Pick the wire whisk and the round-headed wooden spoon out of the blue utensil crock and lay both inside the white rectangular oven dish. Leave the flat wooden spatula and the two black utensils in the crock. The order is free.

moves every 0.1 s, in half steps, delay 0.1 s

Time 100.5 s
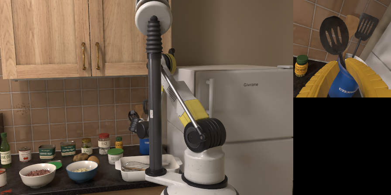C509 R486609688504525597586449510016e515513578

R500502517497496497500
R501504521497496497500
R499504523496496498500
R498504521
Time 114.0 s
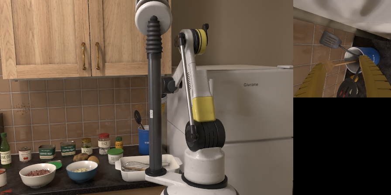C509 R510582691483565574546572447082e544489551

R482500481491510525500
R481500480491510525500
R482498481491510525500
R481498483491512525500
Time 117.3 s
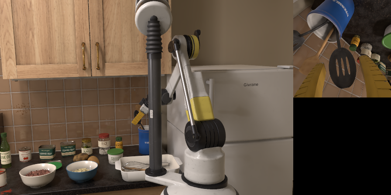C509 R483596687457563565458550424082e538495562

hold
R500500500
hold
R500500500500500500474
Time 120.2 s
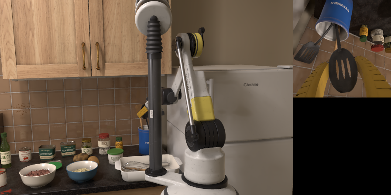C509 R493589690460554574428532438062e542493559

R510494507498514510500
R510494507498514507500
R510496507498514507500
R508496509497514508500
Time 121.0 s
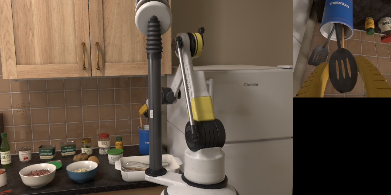C509 R498587693470552580413519454062e541492558

R511496509496514507500
R511496509497516508500
R511496506498516507500
R511496506498514507500
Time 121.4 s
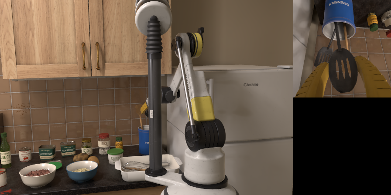C509 R500586695474552581408514462062e541492558

R511496503498514507500
R510498502500514508500
R509500497500514508500
R509500497500514508500
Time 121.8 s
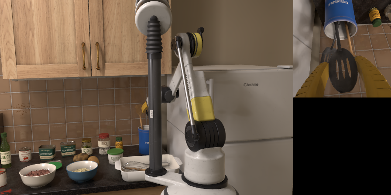C509 R502586695480552583404508472062e541492558

R507500496498514507500
R506500494500514506500
R503500494500512506500
R502500493501510504500
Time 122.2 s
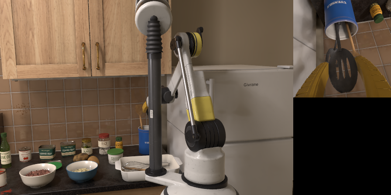C509 R504586694485551585402503481062e540492557

R502502496501508504500
hold
R501500499
R501500499500502500500
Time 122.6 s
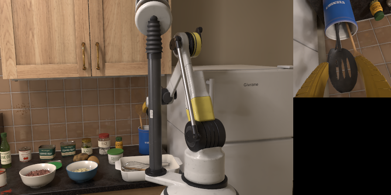C509 R504586694488550586401501486062e539492557

hold
hold
R501502501499498501500
R504502502500496503500
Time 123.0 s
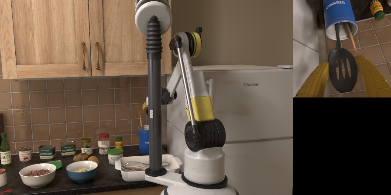C509 R504586694488550586401500486062e539492557

R504504502
R504504502501496501500
R504506502
R506506500500498503500
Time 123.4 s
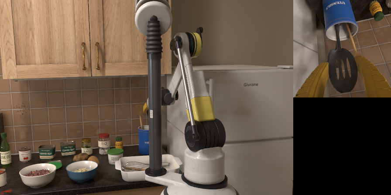C509 R505587694485550586401499484062e540492557

hold
hold
hold
R500502500501500499500
R499502499
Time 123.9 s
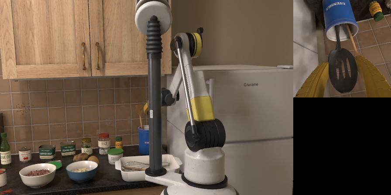C509 R505588694484550585401498483062e540493558

R499502499501500499500
hold
hold
R499504501500500500510
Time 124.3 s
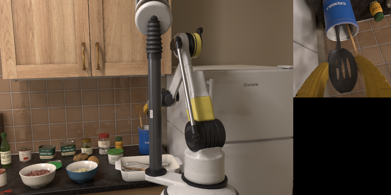C509 R505588694485549586401499483062e540493558

hold
hold
hold
hold
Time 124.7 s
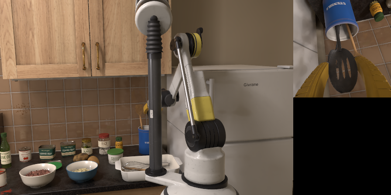C509 R505588693485549586401499483068e540493558

R500500500
hold
hold
hold
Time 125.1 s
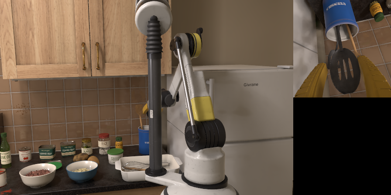C509 R505588694485549586401499483075e540493558

hold
R500500500500500500481
hold
hold
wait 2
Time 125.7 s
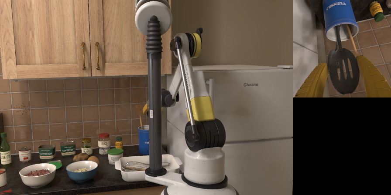C509 R505588694485549586401499483061e540493558

hold
hold
R500500500500500500492
hold
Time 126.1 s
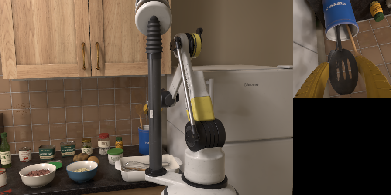C509 R505588694485549586401499483059e540493559

hold
R506496503500502500500
R508494506499504501500
R511494509497504503500
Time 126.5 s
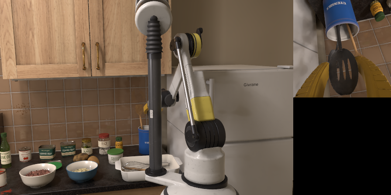C509 R506588694485549586401499484059e540493559

R511496509497502503500
R512498510497502503500
R514500509
R513502505500502503500
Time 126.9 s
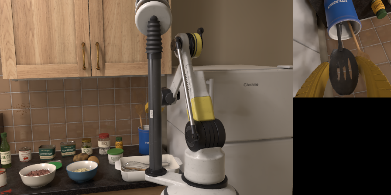C509 R508587696486551585401496486058e541493559

R510504502
hold
hold
hold
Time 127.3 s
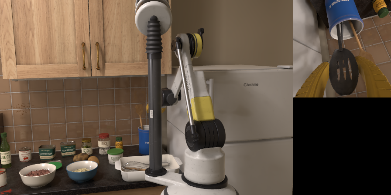C509 R510588697486550585401495486058e541493559

R500500500
hold
R501500501
R501500501497502500500
hold
R501500501
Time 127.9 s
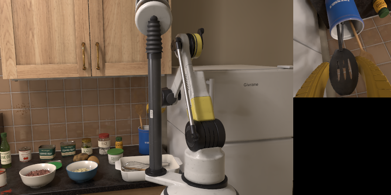C509 R510588697487551585401495487058e541493560

R501500501500502500500
hold
R499500501
R500502503499500499500
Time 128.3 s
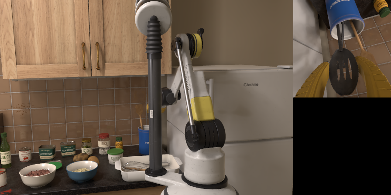C509 R510588697487551585401495488058e541493560

hold
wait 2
R501500499500500500515
hold
R500500500
